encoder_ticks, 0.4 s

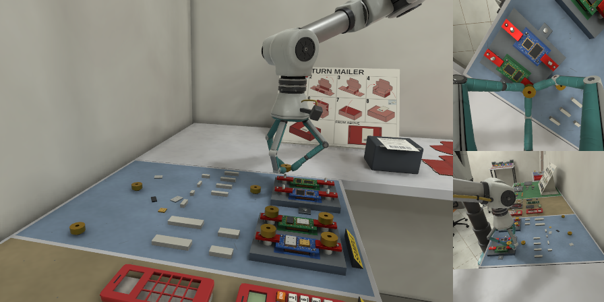R joints 30 82 -59 116 -110 68 -153, 316 -363 24, -1 1 -100, 99 16 -1, 19, tips 0 -15 166, 14 9 167, -13 7 166. Torso joints 493. Base. Camera 308 315 298, 21 -93 -30, -97 -22 2
2384,2981,1382,3371,797,2823,304,19,0,-15,166,14,9,167,-13,7,166,493,0,0,2048

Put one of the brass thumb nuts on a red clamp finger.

2380,2974,1379,3362,790,2818,303,4,0,-11,164,7,4,162,-7,4,164,493,0,0,2048
